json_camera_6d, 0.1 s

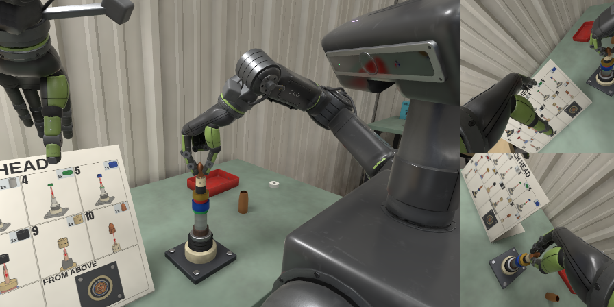R -61 30 570, -4 95 30, -96 -12 27, 5, tips 14 36 124, 24 55 126, 6 57 125, -10 40 63, -21 39 57. L -242 -17 389, -5 95 31, 42 30 -86, 96, tips 15 12 123, 21 -106 124, 4 -106 125, -13 -107 122, -28 -104 102. Base. Camera 429, 3 -95 -30
{"right": {"position": [-0.061, 0.030, 0.570], "rotation": [-0.291, 0.280, -0.915, -0.956, -0.121, 0.267], "gripper": 0.005, "thumb": [0.014, 0.036, 0.124], "index": [0.024, 0.055, 0.126], "middle": [0.006, 0.057, 0.125], "ring": [-0.010, 0.040, 0.063], "little": [-0.021, 0.039, 0.057]}, "left": {"position": [-0.242, -0.017, 0.389], "rotation": [0.909, -0.091, 0.408, 0.415, 0.304, -0.857], "gripper": 0.096, "thumb": [0.015, 0.012, 0.123], "index": [0.021, -0.106, 0.124], "middle": [0.004, -0.106, 0.125], "ring": [-0.013, -0.107, 0.122], "little": [-0.028, -0.104, 0.102]}, "base": [0.000, 0.000, 0.000]}

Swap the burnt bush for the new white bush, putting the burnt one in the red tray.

{"right": {"position": [-0.062, 0.030, 0.571], "rotation": [-0.291, 0.280, -0.915, -0.956, -0.122, 0.267], "gripper": 0.000, "thumb": [0.017, 0.047, 0.121], "index": [0.022, 0.049, 0.123], "middle": [0.006, 0.053, 0.123], "ring": [-0.010, 0.040, 0.061], "little": [-0.020, 0.040, 0.055]}, "left": {"position": [-0.243, -0.017, 0.389], "rotation": [0.909, -0.091, 0.408, 0.415, 0.305, -0.857], "gripper": 0.096, "thumb": [0.015, 0.012, 0.123], "index": [0.021, -0.106, 0.124], "middle": [0.004, -0.106, 0.125], "ring": [-0.013, -0.107, 0.122], "little": [-0.028, -0.104, 0.102]}, "base": [0.000, 0.000, 0.000]}
